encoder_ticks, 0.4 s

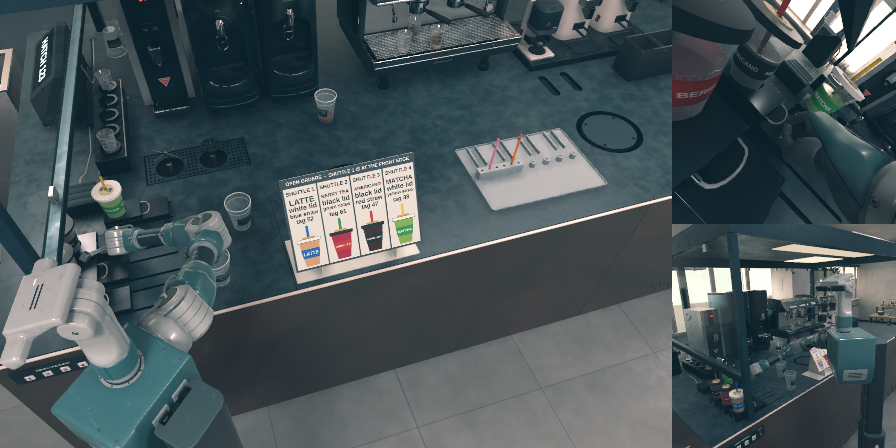R joints 52 57 -74 76 28 -47 74, 631 -412 33, 11 -6 -99, 87 -48 12, 0, tips 33 78 95, 27 108 122, 5 40 64, -10 37 59, -22 38 55. Torso joints 853. Base. Camera -494 188 1438, 30 -57 -77, -88 -47 0
2638,2692,1209,2910,2368,1517,2887,0,33,78,95,27,108,122,5,40,64,-10,37,59,-22,38,55,853,0,0,2048

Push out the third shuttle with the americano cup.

2598,2779,1220,2978,2357,1555,2903,0,33,78,95,34,114,120,5,39,64,-10,37,59,-22,38,55,853,0,0,2050
